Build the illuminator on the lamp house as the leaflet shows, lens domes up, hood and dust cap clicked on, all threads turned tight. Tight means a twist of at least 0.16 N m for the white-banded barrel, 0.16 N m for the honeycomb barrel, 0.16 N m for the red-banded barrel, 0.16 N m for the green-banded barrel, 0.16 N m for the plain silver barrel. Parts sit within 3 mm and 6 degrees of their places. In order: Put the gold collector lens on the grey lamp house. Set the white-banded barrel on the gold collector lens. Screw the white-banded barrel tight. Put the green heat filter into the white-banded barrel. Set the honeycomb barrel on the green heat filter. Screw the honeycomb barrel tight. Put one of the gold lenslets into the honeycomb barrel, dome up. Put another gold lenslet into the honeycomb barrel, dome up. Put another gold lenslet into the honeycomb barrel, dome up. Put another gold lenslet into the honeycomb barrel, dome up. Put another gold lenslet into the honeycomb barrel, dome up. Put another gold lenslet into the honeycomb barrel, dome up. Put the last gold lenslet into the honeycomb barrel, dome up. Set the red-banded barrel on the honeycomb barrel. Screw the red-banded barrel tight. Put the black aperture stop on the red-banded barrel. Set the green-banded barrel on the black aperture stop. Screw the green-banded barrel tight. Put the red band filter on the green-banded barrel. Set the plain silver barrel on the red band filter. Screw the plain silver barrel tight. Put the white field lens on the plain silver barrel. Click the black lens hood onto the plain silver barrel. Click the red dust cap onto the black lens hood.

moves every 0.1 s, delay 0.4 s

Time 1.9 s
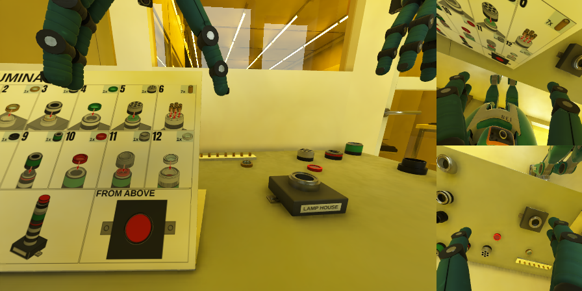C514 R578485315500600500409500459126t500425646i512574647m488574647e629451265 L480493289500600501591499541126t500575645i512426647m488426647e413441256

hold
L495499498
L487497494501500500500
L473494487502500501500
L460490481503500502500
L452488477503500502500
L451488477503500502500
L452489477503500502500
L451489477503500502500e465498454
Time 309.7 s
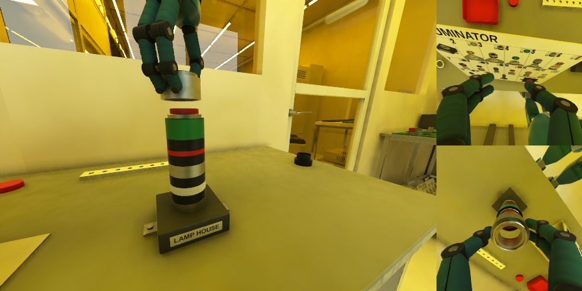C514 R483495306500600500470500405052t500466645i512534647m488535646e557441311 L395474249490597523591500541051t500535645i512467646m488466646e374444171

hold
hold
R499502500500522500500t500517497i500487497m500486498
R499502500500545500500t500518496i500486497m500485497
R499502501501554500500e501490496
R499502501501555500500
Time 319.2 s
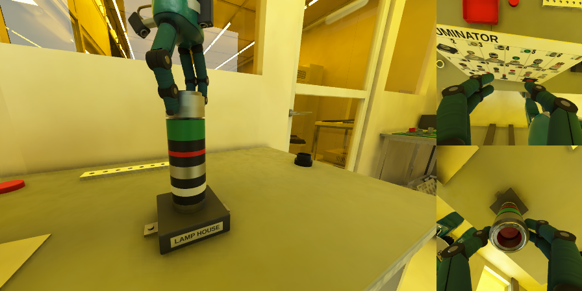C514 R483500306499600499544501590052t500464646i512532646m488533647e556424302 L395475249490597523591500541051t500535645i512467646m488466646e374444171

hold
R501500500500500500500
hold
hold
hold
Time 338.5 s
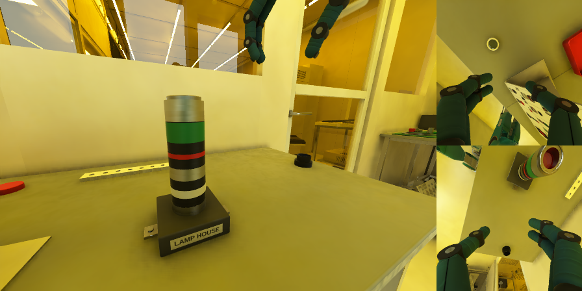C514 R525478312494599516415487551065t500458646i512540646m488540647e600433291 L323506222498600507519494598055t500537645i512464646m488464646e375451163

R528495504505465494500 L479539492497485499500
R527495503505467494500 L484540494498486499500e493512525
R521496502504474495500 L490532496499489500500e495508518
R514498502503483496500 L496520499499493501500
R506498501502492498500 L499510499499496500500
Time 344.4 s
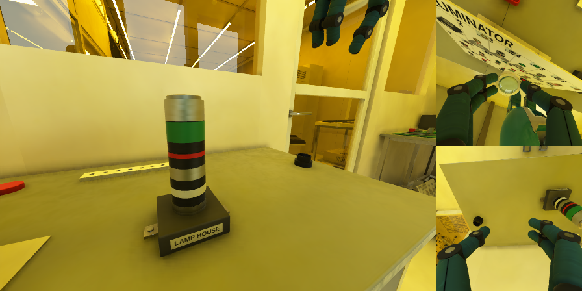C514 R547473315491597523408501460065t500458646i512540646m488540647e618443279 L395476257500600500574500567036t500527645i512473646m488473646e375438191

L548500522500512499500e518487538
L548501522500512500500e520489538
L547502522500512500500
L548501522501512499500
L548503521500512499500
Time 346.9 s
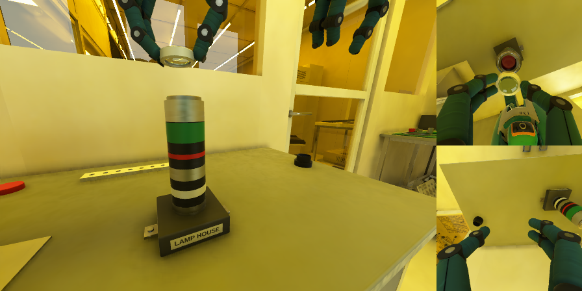C514 R547474315491597523408501460065t500458646i512540646m488540647e618443279 L483482301501600500600499496036t500527645i512473646m488473646e425432255

L500510501
L500507500
L500505500
hold
hold
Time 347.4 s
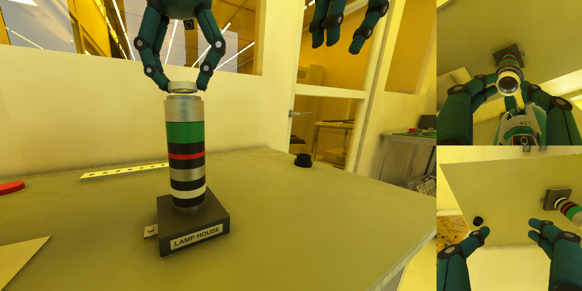C514 R547474315491597523408501460065t500458646i512540646m488540647e618443278 L483491306501600500600499496036t500527645i512473646m488473646e426437259

Lt500494499i500505498m500504499
Lt500498500i500502500m500501500
L500501500t500501500i500499500m500499500
Lt500502499i500497500m500497500
Lt500503500i500496500m500496500
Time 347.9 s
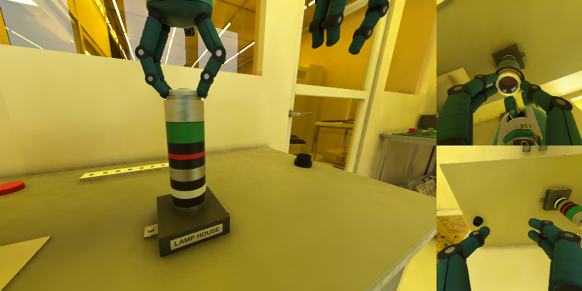C514 R547474315491597523408501460065t500458646i512540646m488540647e618443279 L483493307501600500600499496036t500527645i512473646m488473646e426438259

Lt500504500i500495500m500495500
Lt500506500i500495500m500495500
hold
Lt500503500
hold
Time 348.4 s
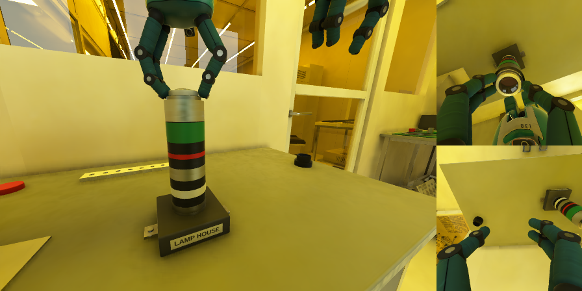C514 R547474315491597523408501460065t500458646i512540646m488540647e618443279 L483493307501600500600499496044t500530645i512470646m488470646e426438259

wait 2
R502505505499503500500t500502499i500498500m500498499 L499491500
R506510512498507501500t500508499i500494500m500494499 L496482498
R510517520497513502500t500503500i500497500m500498500 L484477489502497501500
R513523527496518503500t500500501i500501500m500501500 L470476480503494502500
R513525529496520503500i500502500 L462478475503494501500
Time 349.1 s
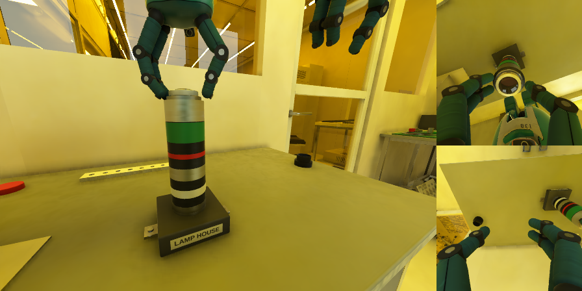C514 R547474315491597523408501461065t500458646i512540646m488540647e618443279 L483493306501600500600499496052t500535645i512466646m488466646e426437259

R514525530496520502500t500498500 L459482473502494501500e462486470
R514525530496520502500 L459486473502494501500e463488467
R514525530496520502500 L459488473503494501500
R514525530497520502500 L459490472503494501500
R514526530497520501500 L457492472502493501500
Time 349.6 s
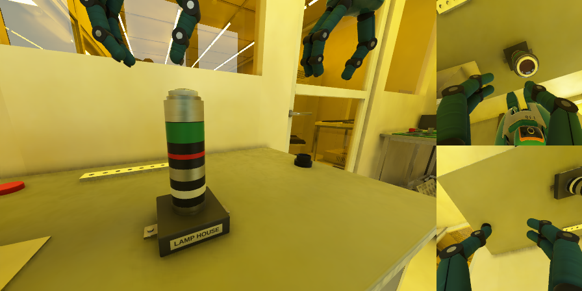C514 R552484326493598519401495486060t500461646i512538646m488538647e618446279 L472481299499600504600501502052t500535645i512466646m488466646e415431250

R514525530497520501500 L457492472503493501500
R514525529497520501500 L458494472503494502500e471502456
R514525529497520501500e488501514 L458495471502494501500e475504455
R514525530497520501500 L458496471502494501500e477508456
R513522531498520500500 L457496472503494501500e479509452
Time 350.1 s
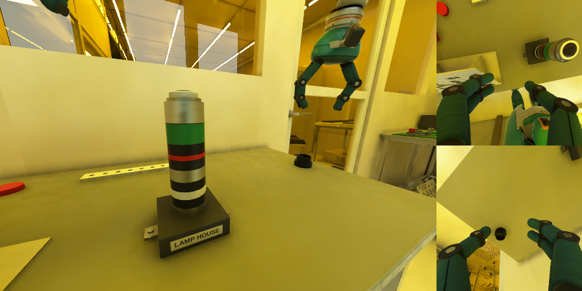C514 R561500345496599512404492529062t500460645i512538646m488539646e615448285 L446475282496599511599502516052t500535645i512466646m488466646e391429225

R514527529497520499500 L457500472503494501500
R514526530497520500500 L457501472503494501500
R514525530497520500500 L457502472503494500500
R514525529498520499500 L457503471503494500500
R513523528498519499500 L460504472503494501500
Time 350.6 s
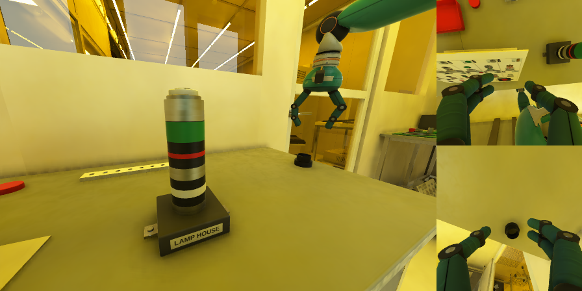C514 R569513362498600506423494563062t500460645i512538646m488539646e606449295 L422472266493598516596502528052t500535645i512466646m488466646e378433199

R510518522498515499500 L469504479502495501500
R506512514499510499500 L480503487502497500500
R504506507 L490502494
R501502502501501500500
hold
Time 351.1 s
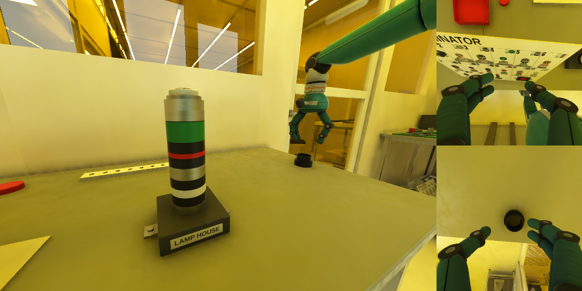C514 R576527377500600500452500587062t500460645i512538646m488539646e593457307 L399474251490597522592500539052t500535645i512466646m488466646e374443174

hold
hold
R500510501
R500521501500501500500
R500526501
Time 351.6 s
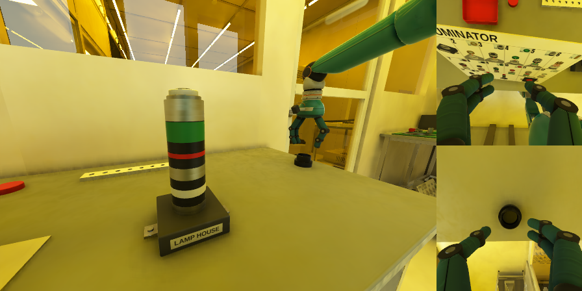C514 R577529380500600500457500590062t500460645i512538646m488539646e591458308 L396475248490597523592500540052t500535645i512466646m488466646e375444170

R500524500
R499518500
R499512500
R500507500
R500505500
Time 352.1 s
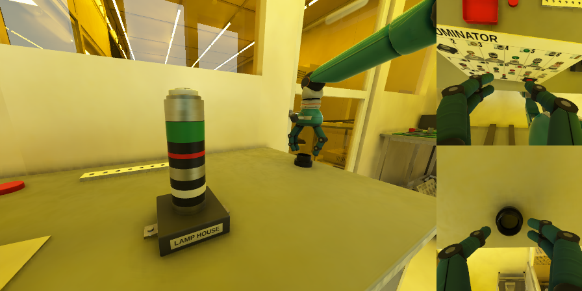C514 R577538380500600500458500591062t500460645i512538646m488539646e590462309 L396475248490597523592500540052t500535645i512466646m488466646e374444171

R500503500
hold
hold
hold
Rt500508500i500492500m500492500
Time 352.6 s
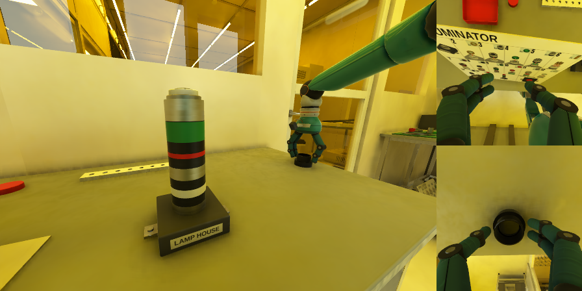C514 R577543380500600500458500591062t500460645i512538646m488539646e590465310 L396475248490597523592500540052t500535645i512466646m488466646e375444171

Rt500512500i500488500m500488500
Rt500512500i500488500m500488500
Rt500501500i500499500m500499500
Rt500505499i500496499m500497499
Rt500511497i500492498m500493498
Rt500516495i500488497m500488497
Rt500515496i500488497
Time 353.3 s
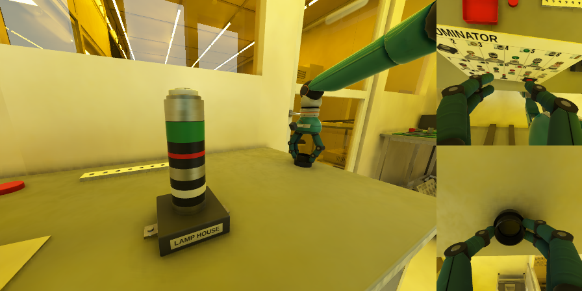C514 R577543380500600500458500591045t500468646i512530647m488530647e590465309 L396475248490597523592500540052t500535645i512466646m488466646e375444171

Ri500486497m500487497
hold
hold
R499491499500499500500e500492499
R495482497500497500500
R484474489500492500500
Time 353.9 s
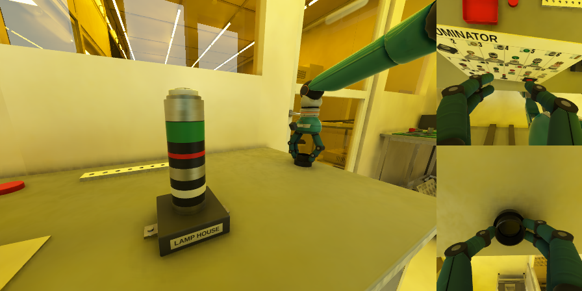C514 R577543380500600500458500591042t500471645i512530647m488530646e590465309 L396475248490597523592500540052t500535645i512466646m488466646e375444171

R472471480499488500500
R466470477500486500500
R464472476500485500500
R463474476499484500500e501482494
R463474476499485500500
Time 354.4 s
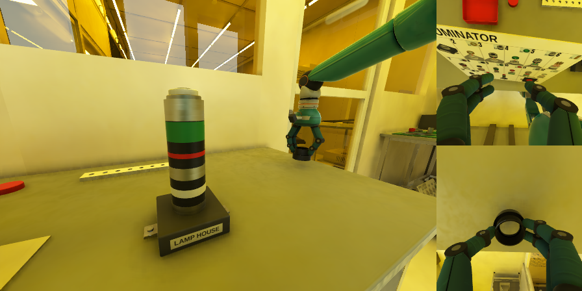C514 R570533376500600500448500585041t500471645i512530647m488528646e593458307 L396475248490597523592500540052t500535645i512466646m488466646e374444171

R462474475499485500500
R462475475499485500500
R462476475499485500500
R462475475500485501500e491487501
R462475475500485501500e488487501
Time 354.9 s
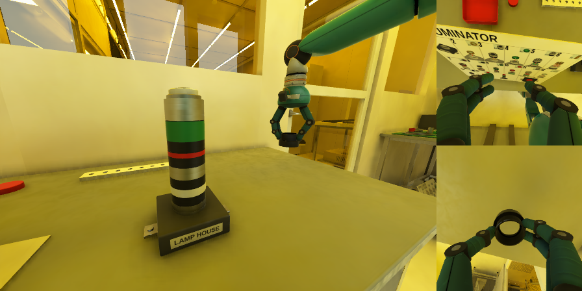C514 R550518362501600500425500567041t500471645i512530647m488528646e594448303 L396474248490597523592500540052t500535645i512466646m488466646e374444171

R462476475499485500500e485489503
R462478474499485500500e482490505
R461476475499484500500e480487504
R462476475499484500500e478487504
R462476475500485500500e477488503
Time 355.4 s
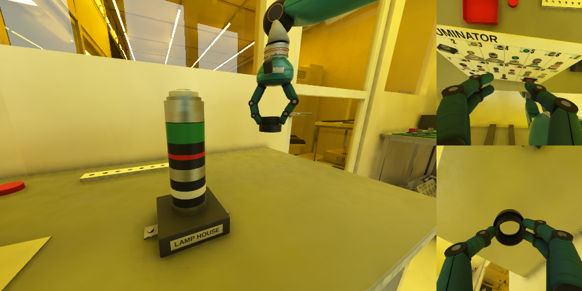C514 R529505348500600500409500542041t500471645i512530647m488528646e589443304 L396475248490597523592500540052t500535645i512466646m488466646e375444170

R462476474500485500500e475488503
R462476474500485500500e473487501 Le501500500
R462477475499485501500e471487500
R462477475499485500500
R462475475500485500500
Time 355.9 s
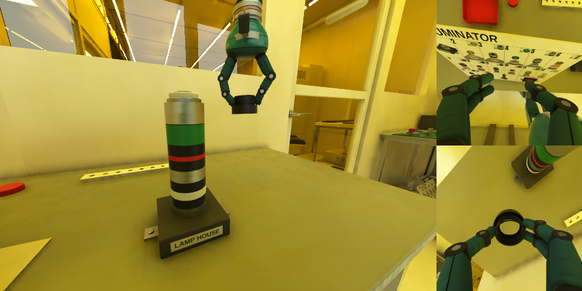C514 R510493335500600500401500516041t500471645i512530647m488528646e579438305 L396476248490597523592500540052t500535645i512466646m488466646e375444170

R463475476500486501500
R472484481500489500500
R482490487500493500500
R491495494
R498498499500499500500e499497498
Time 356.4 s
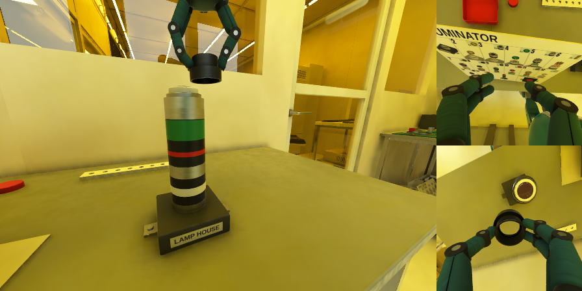C514 R486477319500600500401500484041t500471645i512530647m488528646e559428305 L396474248490597523592500540052t500535645i512466646m488466646e375444171

Re501497498
R500500500
R500502500499500500500
hold
hold
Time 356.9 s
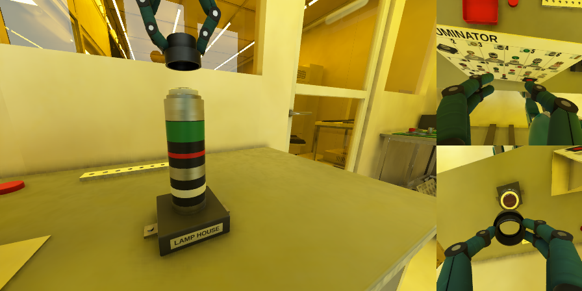C514 R482475316500600500403500478041t500471645i512530647m488528646e554427304 L396475248490597523592500540052t500535645i512466646m488466646e375444170

R500500500
R500501499
R501504491
R503507483
R503510480
R503514482
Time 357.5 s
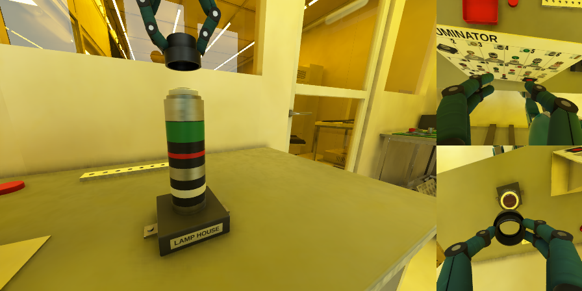C514 R481475316500600500403500478041t500471645i512530647m488528646e554427304 L396475248490597523592500540052t500535645i512466646m488466646e375444170

R502518488
R501519493e502503502
R501515497
R500509499
R500505500
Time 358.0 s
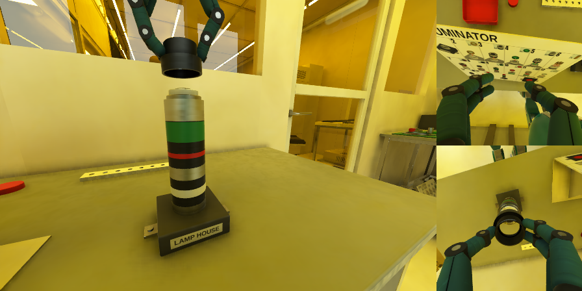C514 R483482307500600500403500478041t500471645i512530647m488528646e557428305 L396475248490597523592500540052t500535645i512466646m488466646e375444170

hold
hold
Ri500485496m500490498
R500501500
R500503500
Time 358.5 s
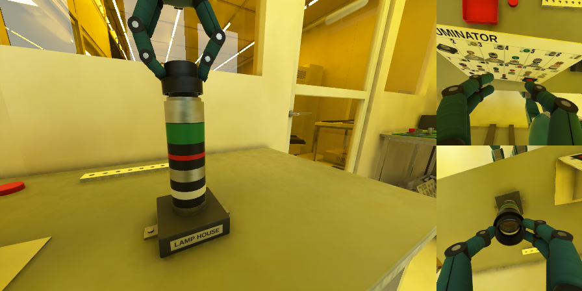C514 R483487306500600500403500478041t500471645i512530647m488528646e557430305 L396475248490597523592500540052t500535645i512466646m488466646e375444170

R500503500
R500503500
R500503500
R500503500
R500503500
R500504500
hold
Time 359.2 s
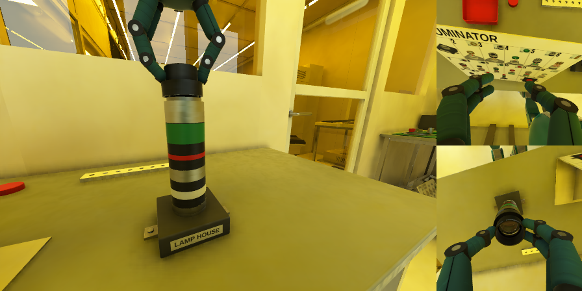C514 R483489306500600500403500478041t500471645i512530647m488528646e557430306 L396475248490597523592500540052t500535645i512466646m488466646e375444170

R500500500
hold
hold
hold
hold
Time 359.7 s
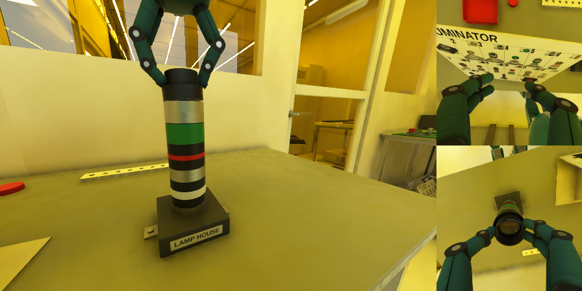C514 R483490306500600500403500478041t500471645i512530647m488528646e557431306 L396475248490597523592500540052t500535645i512466646m488466646e375444170

hold
R500502500
R500505500t500517496i500483495m500487497
R500507500t500518495i500482494
R500509501
R500510501
R500512501500500499500t500520494i500484496m500487497
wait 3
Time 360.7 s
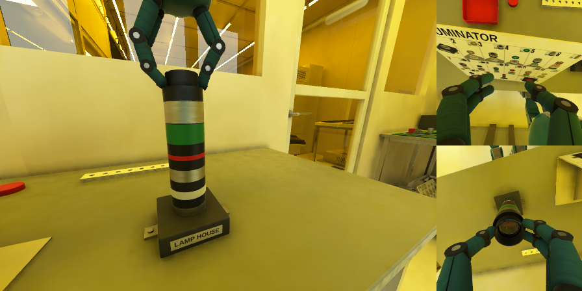C514 R483490306499600500403499478041t500470645i512529646m488528646e558431306 L396475248490597523592500540052t500535645i512466646m488466646e375444170

R500508501
R500504501
R500501501
R500498500
R499498500
R499498500
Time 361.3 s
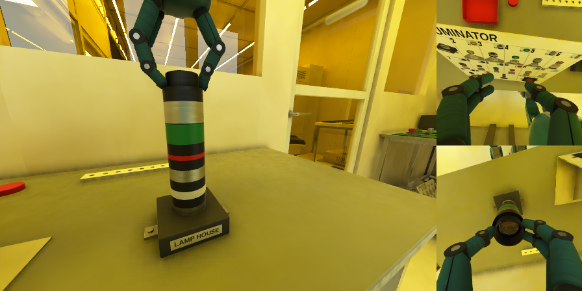C514 R483490306499600500403499478041t500470645i512529646m488527645e558432306 L396476248490597523592500540052t500535645i512466646m488466646e375444170

hold
hold
R499499500t500515496i500488497m500490498
R499500500t500505499i500496499m500496499
Rt500499500i500501500m500501500
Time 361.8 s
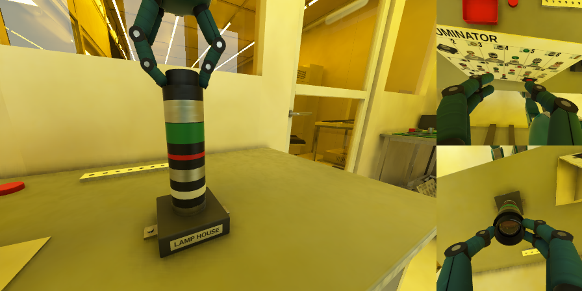C514 R483490306500600500403500478041t500470645i512529647m488528646e557431306 L396475248490597523592500540052t500535645i512466646m488466646e375444170

Rt500498500i500503500m500502500
Rt500497500i500504500m500504500
Rt500497500i500505500m500505500
Rt500496500i500505500m500506500
Rt500496500
Rt500498500m500503501
R500497500
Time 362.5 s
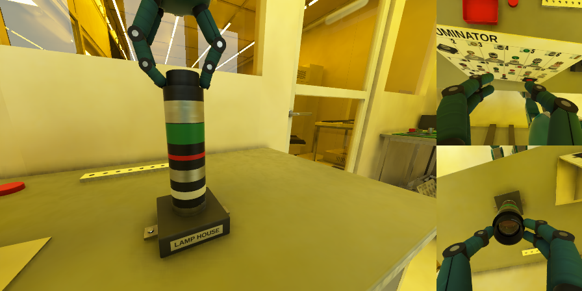C514 R483490306500600500403500478049t500466646i512532646m488531646e557431306 L396475248490597523592500540052t500535645i512466646m488466646e375444170

R500493500
R500487500
R501483503500501500500
R505484514500507500500
R508488527500513500500e505497498
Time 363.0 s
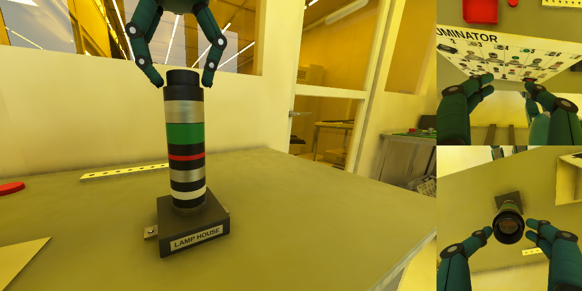C514 R483488306500600500403500478056t500463645i512536646m488536647e557431306 L396475248490597523592500540052t500535645i512466646m488466646e375444170

R511501535500516500500e506502501
R512514538500517500500e507509505
R511525538500517500500e506513507
R510528535501517500500
R510531531501517500500
